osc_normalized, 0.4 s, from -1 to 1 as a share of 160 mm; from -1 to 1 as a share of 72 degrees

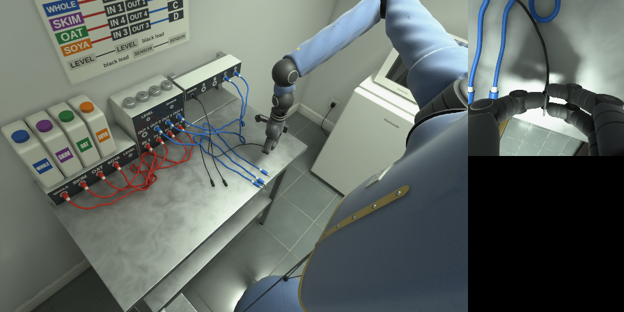R 498 -356 44, -1 0 -100, 20 -98 0, 2, tips 0 -13 159, 15 10 161, -15 12 160. Base. Camera 244 391 898, 31 -55 -77, -80 -59 10

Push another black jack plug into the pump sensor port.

[-0.018, -0.048, -0.230, 0.007, -0.007, 0.064, 1.00, 0.000, 0.000, 0.000, 0.000, 0.000, 0.000, 0.000, 0.000, 0.006, 0.000, 0.000, 0.000]
